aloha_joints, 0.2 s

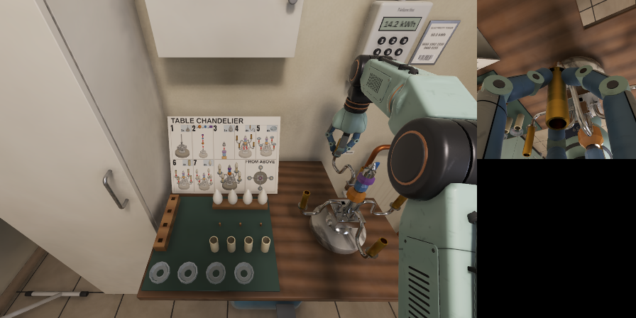R joints 12 33 54 2 84 131, 581 -119 220, 0 0 -100, -80 -60 0, 12, tips 0 -13 146, 12 8 146, -13 7 146. Torso joints 220. Base. Head 0 41. Camera 60 210 636, 75 0 -66, 0 -100 0
[0.206, 0.571, 0.944, 0.033, 1.458, 2.294, 0.09, 0.000, -0.013, 0.146, 0.012, 0.008, 0.146, -0.013, 0.007, 0.146, 0.220, 0.000, 0.000, 0.000, 0.000, 0.716]

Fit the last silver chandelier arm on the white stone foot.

[0.207, 0.571, 0.991, 0.035, 1.403, 2.378, 0.00, 0.000, 0.007, 0.135, -0.012, -0.007, 0.129, 0.012, -0.006, 0.128, 0.220, 0.000, 0.000, 0.000, -0.001, 0.716]
